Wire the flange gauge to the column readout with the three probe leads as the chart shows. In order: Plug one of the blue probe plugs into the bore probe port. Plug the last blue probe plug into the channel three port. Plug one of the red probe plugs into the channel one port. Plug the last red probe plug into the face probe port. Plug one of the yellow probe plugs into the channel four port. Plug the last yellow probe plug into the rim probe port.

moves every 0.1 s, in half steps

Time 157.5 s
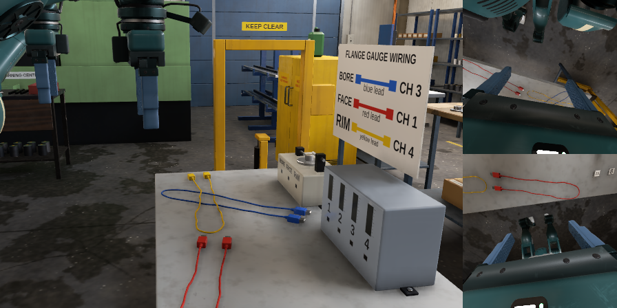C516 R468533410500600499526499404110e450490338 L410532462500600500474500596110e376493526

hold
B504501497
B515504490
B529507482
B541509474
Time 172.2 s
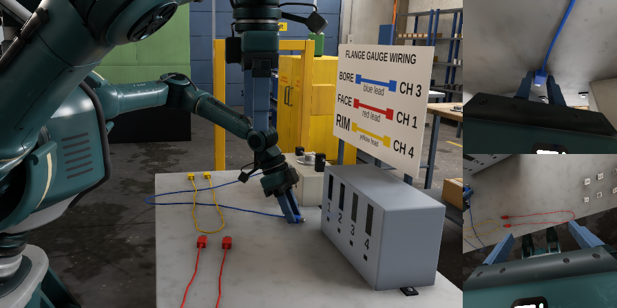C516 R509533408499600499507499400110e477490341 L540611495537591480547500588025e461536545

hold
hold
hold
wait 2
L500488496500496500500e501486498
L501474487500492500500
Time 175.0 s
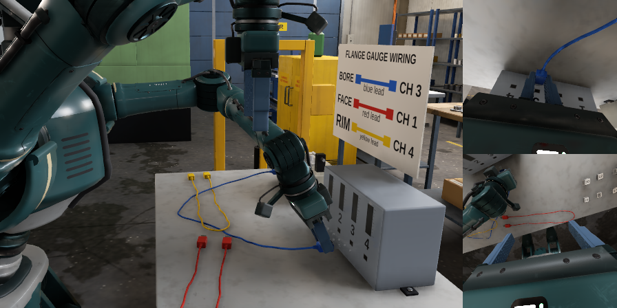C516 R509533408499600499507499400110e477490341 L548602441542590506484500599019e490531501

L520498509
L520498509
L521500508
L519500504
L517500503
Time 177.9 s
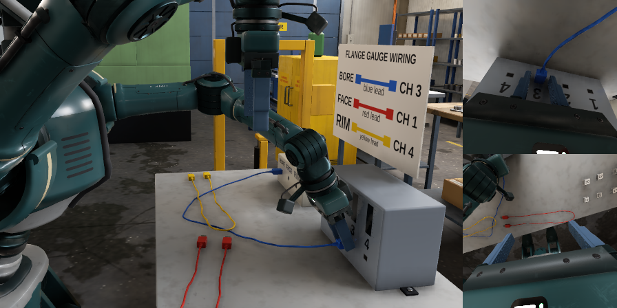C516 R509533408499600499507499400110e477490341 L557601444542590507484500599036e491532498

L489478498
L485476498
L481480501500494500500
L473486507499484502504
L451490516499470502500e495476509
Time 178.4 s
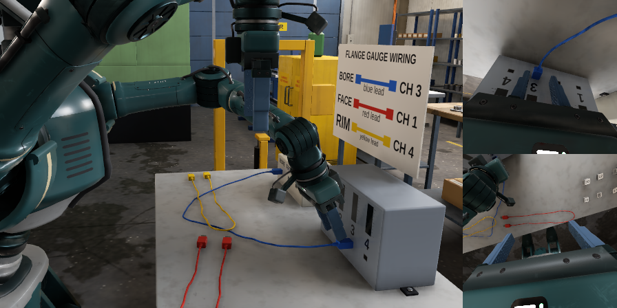C516 R509533408499600499507499400110e477490341 L551595445541591510476501597040e490529500

L429494523502454501500e493476512
L413498530502442501500e494486515
L404504534499434502500e495490513
L400510536501432503500e496494511
L397512537501430503500e497498510
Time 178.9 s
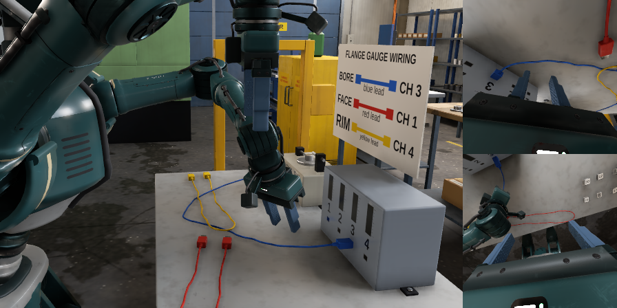C516 R509533408499600499507499400110e477490341 L526596454529591531427500568040e488524504

L399512534502432501500
L397514532502432501500
L407516529501436503500
L419518524501444503500
L440516518499460502500
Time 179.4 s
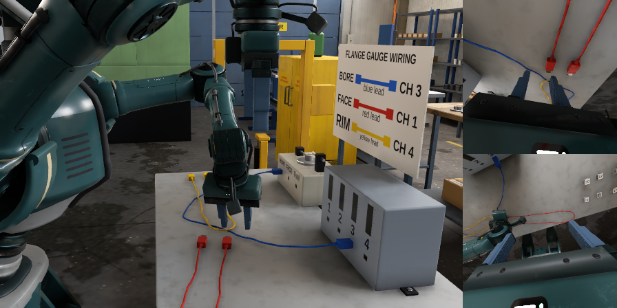C516 R509533408499600499507499400110e477490341 L502600462507591542401500517040e487527509

L463512511499476502500
L484508504502488501500
L495502501502496501500
L498500499
hold
L500502500
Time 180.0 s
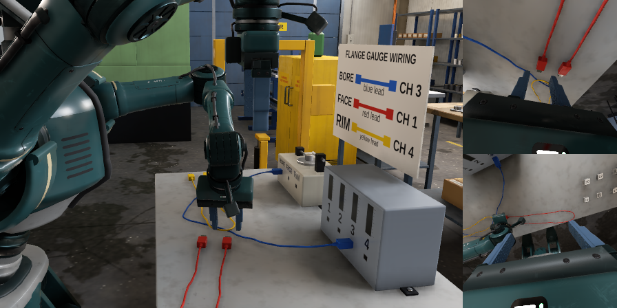C516 R509533408499600499507499400110e477490341 L498601463503591542400500509040e487529510

L502512501
L502524501
L500536500e504514493
L500544500498502499500e504516493
L502532501
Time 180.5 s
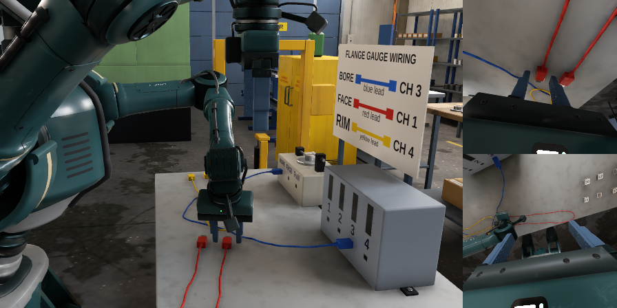C516 R509533408500600499507499400110e477490341 L498609463504591542400500510040e488532509

L500518500
L500508500
hold
hold
L500500500500500500460
hold
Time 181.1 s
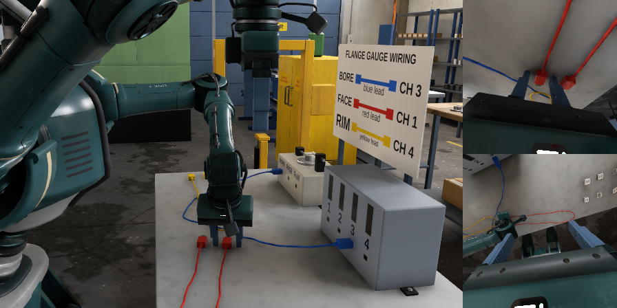C516 R509533408499600499507499400110e477490341 L498611463504591542400500510035e488533509

hold
hold
hold
hold
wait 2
L502488501500506500500
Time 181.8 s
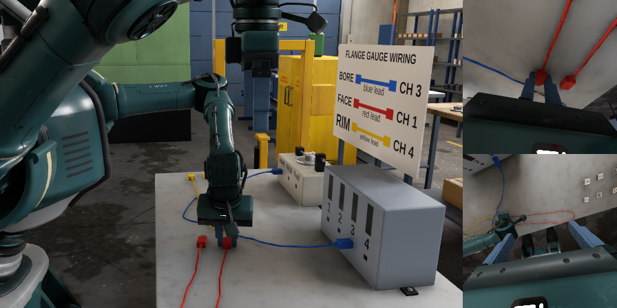C516 R509533408499600499507499400110e477490341 L498611463504591542400500510019e488533509

L506476501500514500500
L520464505500528500500
L537454508500544500500
L557454513500556500500
L571462516501564498500
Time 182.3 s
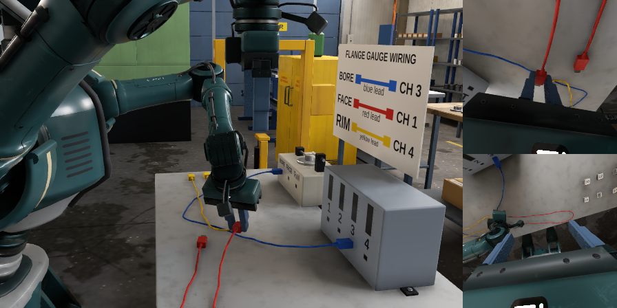C516 R509533408499600499507499400110e477490341 L507601465517591538409500542019e485527514

L579472519501566498500e478474533
L584480519501568498500e477482535
L585490517500568500500e479496536
L585498517500566500500e481502533
L575510514501562498500e486508524
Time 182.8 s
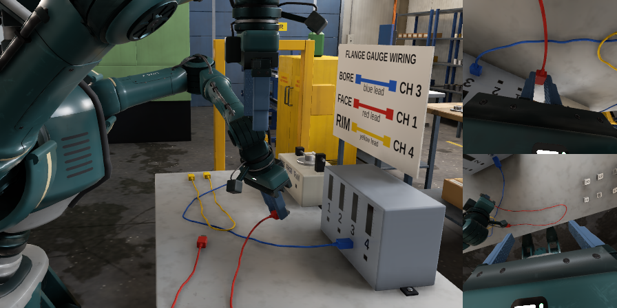C516 R509533408500600499507499400110e477490341 L529597469537591520452500588019e480523523

L564520510501556498500
L547522507500540500500
L534522506500526500500
L526512504
L520506502500504500500
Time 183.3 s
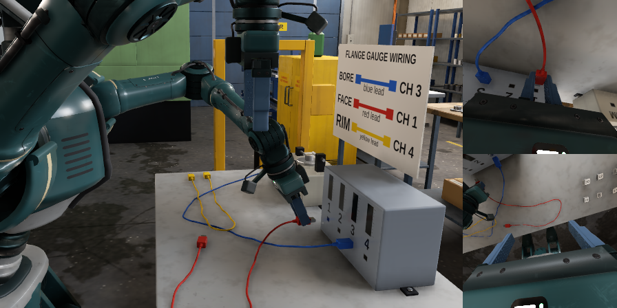C516 R509533408499600499507499400110e477490341 L542602471542591507484499599019e479527525

L512502500
L506500501
hold
hold
hold
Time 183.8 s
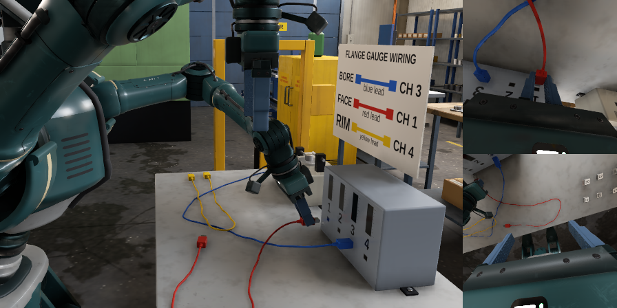C516 R509533408499600499507499400110e477490341 L544602471542591507484500599019e479528525

L510500503
L519500507
L522500506
L521500503
L517500503498500499500
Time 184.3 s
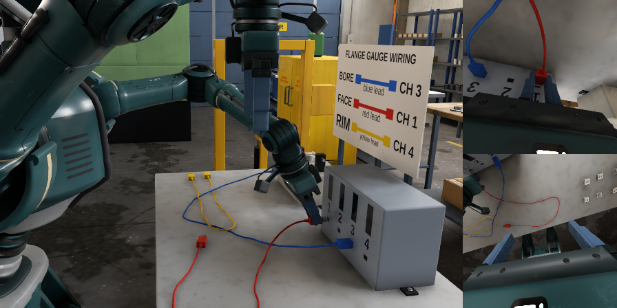C516 R509533408499600499507499400110e477490341 L549602473542591507484500599019e480529523

L515500502
L517500503e505496491
L520498502
L524500503
L524500503
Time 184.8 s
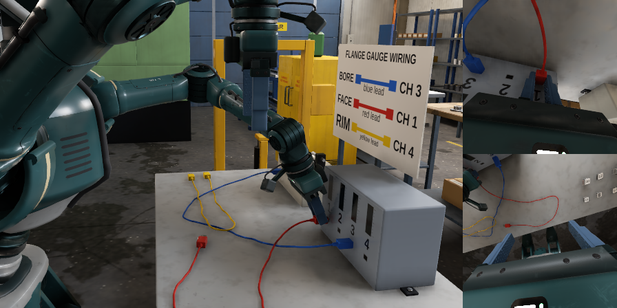C516 R508533408500600499507499400110e477490341 L552602473541591507484500599019e482529522

L523500504
L513500501
L507500500
L498500499
hold
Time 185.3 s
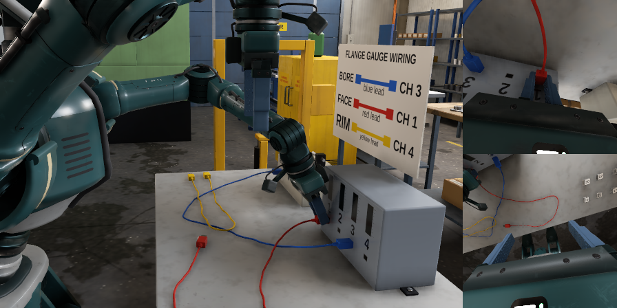C516 R509533408499600499507499400110e477490341 L553602473542591507484500599019e481529522

hold
hold
L499500497500500500517
hold
hold
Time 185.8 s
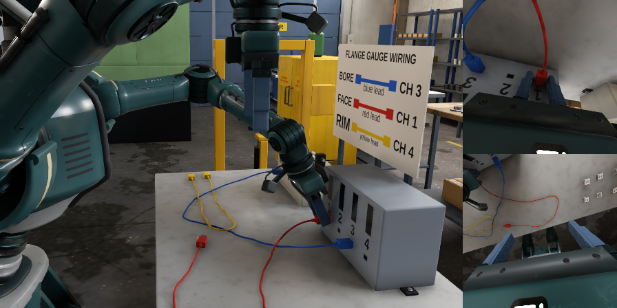C516 R509533408499600499507499400110e477490341 L552602473542591507484500599035e482529522

hold
hold
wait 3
L497492501
L493484500
L489478498
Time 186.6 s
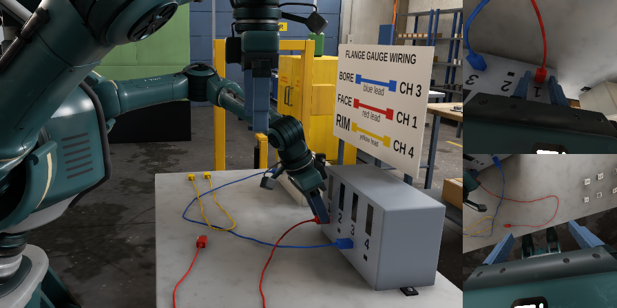C516 R509533408499600499507499400110e477490341 L551600473542591507484500599036e481528523

L488476497500502500500
L484480495501506503500
L476488493499512509504
L461492491500526516500
L443494487500540523500e484490519
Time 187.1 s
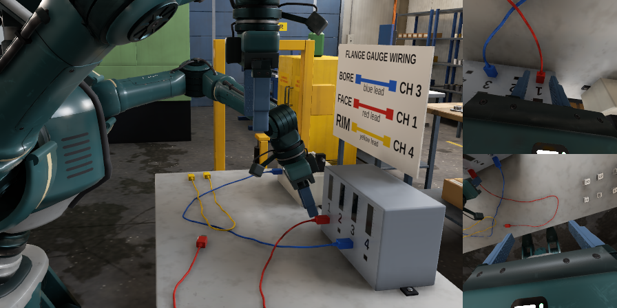C516 R509533408499600499507499400110e477490341 L543595471534594501500499600040e479526526

L430498485501550531500e486490515
L426502484504558533500e493496508
L421504484509562536500
L419504487515560534500
L421506488517560533500
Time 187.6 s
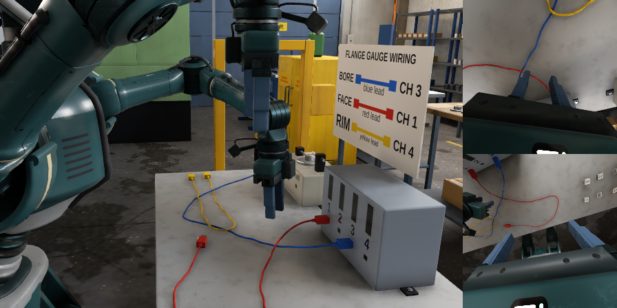C516 R509533408499600499507499400110e477490341 L522596468503600499552499585040e477524527

L423506489521560531500
L423508492525562529500e520488466
L427506494527560525500e521482461
L427506494530560520500
L430506496532560517500
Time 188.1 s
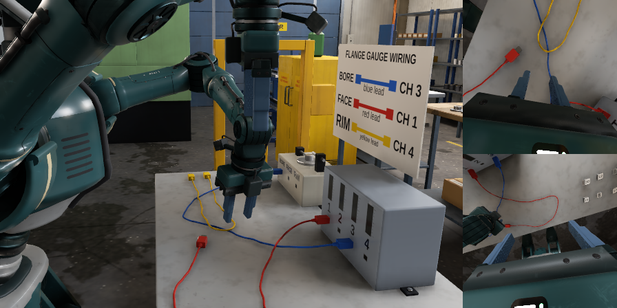C516 R509533408499600499507499400110e477490341 L502597466488595529591499542040e482522518

L432506497536560514500
L436506495536560510500
L443508494532554505500
L452510495528546503500e519494432
L469510498521532500500
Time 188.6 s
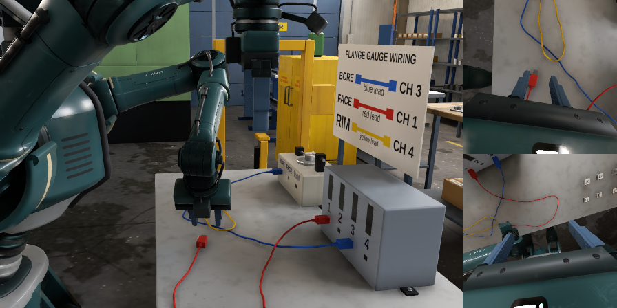C516 R509533408499600499507499400110e477490341 L486599465505581559600500491040e488520500

L482508499512520500500
L491506499
L497502498500502500500
hold
hold
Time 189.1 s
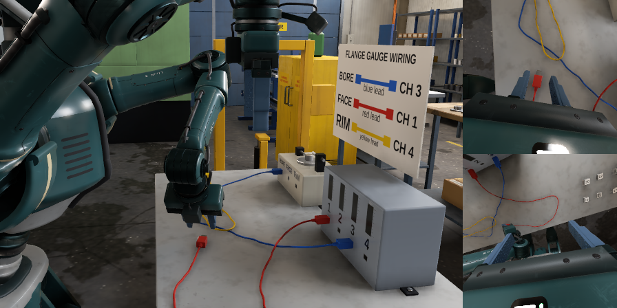C516 R509533408499600499507499400110e477490341 L485600465509579561599500485040e489520496

L500512500
L500526500500498500500
L499538497
L499544497
L501534498
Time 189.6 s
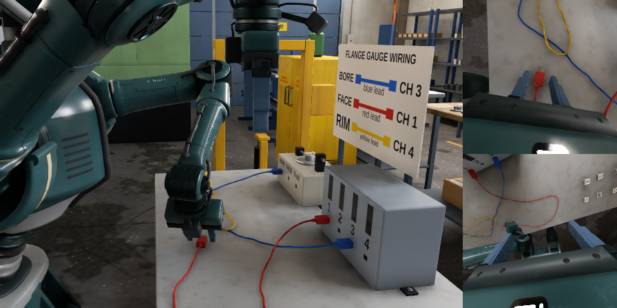C516 R509533408499600499507499400110e477490341 L484609465509579561599500486040e491525494

L500520500
L500508500
hold
L500500500500500500460
hold
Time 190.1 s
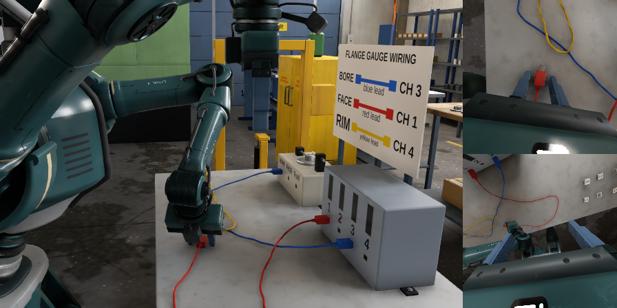C516 R509533408499600499507499400110e477490341 L484610465509579561599500486033e491527493

hold
hold
hold
hold
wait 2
L503486502500504500500
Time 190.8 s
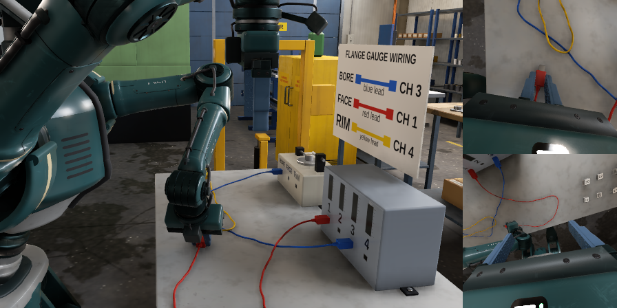C516 R509533408499600499507499400110e477490341 L484610465509579561599500486019e491527493

L507468509500510500500
L513452529500520500500
L523446551500530500500
L538454578500538500500e458440587
L547468597502542501500
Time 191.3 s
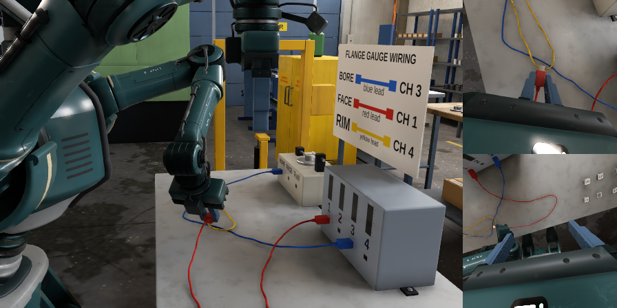C516 R509533408499600499507499400110e477490341 L490599476522579557593500464019e485515507

L551482607503544499500
L552492609501546498500e412502634
L552498612500546500500e392518636
L551502614502546501500
L550504608501544498500e365542607
